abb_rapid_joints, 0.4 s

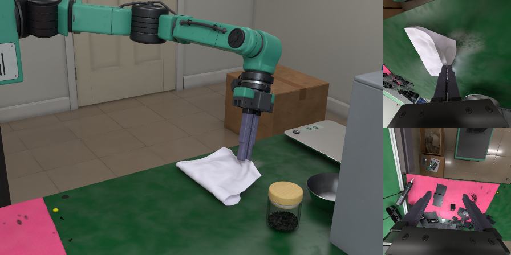R joints -13 125 39 109 130 -97 38, 398 -281 267, 0 0 -100, 0 100 0, 80. L joints 78 64 -73 56 105 -80 -16, 533 460 51, 26 -35 -90, 12 94 -32, 2. Torso joints 621. Camera 1280 -154 523, -77 50 -39, 53 84 2
T_ROB_R: MoveAbsJ [-12.5,125.2,38.8,109.2,130.2,-97.2,37.9], vmax, fine, tool0;
T_ROB_R: g_MoveTo 80.0;
T_ROB_L: MoveAbsJ [78.0,64.1,-72.8,55.5,105.0,-80.3,-15.6], vmax, fine, tool0;
T_ROB_L: g_MoveTo 1.7;
Set_torso [620.9];

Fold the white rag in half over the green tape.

T_ROB_L: MoveAbsJ [75.5,58.4,-70.5,40.8,107.3,-80.2,-26.0], vmax, fine, tool0;
T_ROB_L: g_MoveTo 0.0;
